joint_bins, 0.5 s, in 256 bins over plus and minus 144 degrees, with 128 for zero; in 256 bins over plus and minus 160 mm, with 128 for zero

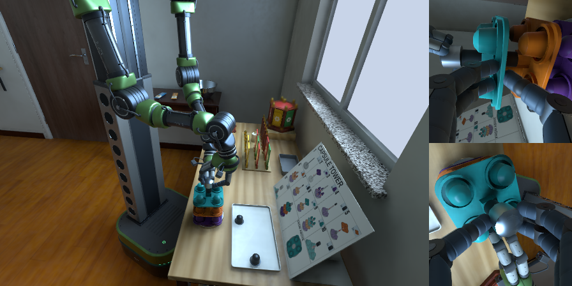R joints -9 9 84 3 -78 168, 489 -164 179, -39 -14 -91, -85 -32 42, 25, tips 0 -18 144, 12 25 146, -12 25 146. L joints -31 -2 62 41 -28 -59, 454 -117 117, 52 -84 -14, -7 12 -99, 3, tips 0 10 145, 12 -10 146, -12 -12 146. Torso joints 792. Base. Camera 809 -675 722, -44 73 -53, 85 53 3

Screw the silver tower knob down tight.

128 127 129 129 128 124 65 128 115 131 128 139 130 128 139 130 128 128 128 128 128 128 0 128 128 128 128 128 128 128 128 128 128 128 128 128
